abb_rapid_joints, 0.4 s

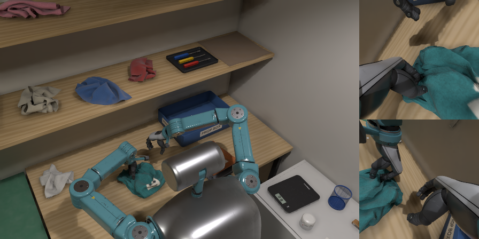R joints 134 31 -118 105 83 -47 54, 568 -80 123, 0 1 -100, 90 44 0, 51, tips 15 14 124, 21 80 125, 4 80 126. L joints 105 26 -92 94 78 -75 51, 541 66 36, -31 9 -95, -89 33 32, 4, tips 15 -34 125, 21 -54 126, 4 -53 126. Torso joints 199. Base. Camera -443 471 1311, 63 -43 -65, -53 -85 4
T_ROB_R: MoveAbsJ [134.0,31.0,-117.8,105.5,82.8,-47.3,54.4], vmax, fine, tool0;
T_ROB_R: g_MoveTo 50.9;
T_ROB_R: Set_thumb [14.8,14.1,123.9];
T_ROB_R: Set_index [20.9,79.8,124.9];
T_ROB_R: Set_middle [4.0,80.2,125.7];
T_ROB_L: MoveAbsJ [104.7,25.6,-92.5,94.2,78.1,-75.4,50.7], vmax, fine, tool0;
T_ROB_L: g_MoveTo 4.5;
T_ROB_L: Set_thumb [15.4,-34.1,124.8];
T_ROB_L: Set_index [21.4,-53.8,126.4];
T_ROB_L: Set_middle [4.2,-53.4,126.1];
Set_torso [199.3];
Set_base [0.0,0.0,0.0];

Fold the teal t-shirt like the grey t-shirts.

T_ROB_R: g_MoveTo 51.4;
T_ROB_R: Set_thumb [14.9,13.7,123.9];
T_ROB_R: Set_index [20.9,80.0,124.9];
T_ROB_R: Set_middle [4.0,80.3,125.8];
T_ROB_L: MoveAbsJ [104.5,25.6,-92.5,94.2,77.9,-75.3,50.6], vmax, fine, tool0;
T_ROB_L: g_MoveTo 0.0;
T_ROB_L: Set_thumb [17.3,-58.5,116.1];
T_ROB_L: Set_index [19.5,-36.2,119.6];
T_ROB_L: Set_middle [4.5,-42.5,121.6];
